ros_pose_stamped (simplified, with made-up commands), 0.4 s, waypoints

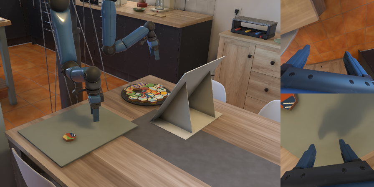R 455 -370 810, 0 1 -100, -79 62 0, 66. L 276 466 864, 14 17 -97, -79 62 0, 94. Base. Camera 1376 -1329 1568, -51 75 -43, 82 57 3
right_pose: {position: {x: 0.4547, y: -0.3702, z: 0.8099}, orientation: {x: -0.438, y: 0.899, z: 0.004, w: 0.005}}
right_gripper: {position: 0.0661}
left_pose: {position: {x: 0.2757, y: 0.4663, z: 0.8638}, orientation: {x: -0.436, y: 0.893, z: 0.048, w: 0.101}}
left_gripper: {position: 0.0940}
base: {forward: 0.0000, left: 0.0000, turn_left: 0.000}

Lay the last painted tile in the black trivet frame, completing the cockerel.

right_pose: {position: {x: 0.4390, y: -0.5184, z: 0.7980}, orientation: {x: -0.442, y: 0.897, z: 0.001, w: 0.001}}
left_pose: {position: {x: 0.2757, y: 0.4662, z: 0.8639}, orientation: {x: -0.436, y: 0.893, z: 0.049, w: 0.101}}
base: {forward: -0.0001, left: 0.0000, turn_left: 0.000}
